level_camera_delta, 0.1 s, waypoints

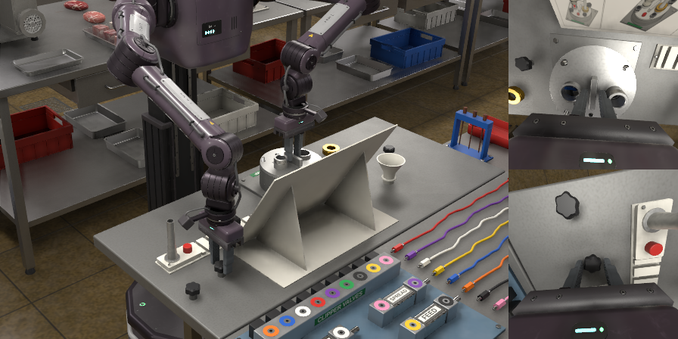R -62 980 1321, 1 100 0, -62 1 78, 39. L 119 911 1730, 0 100 0, -75 0 -67, 22. Base. Camera 1013, 1 49 87, 100 -1 0

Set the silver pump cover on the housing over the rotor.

R500500500500500501467 L500501501500500500502 B500500500
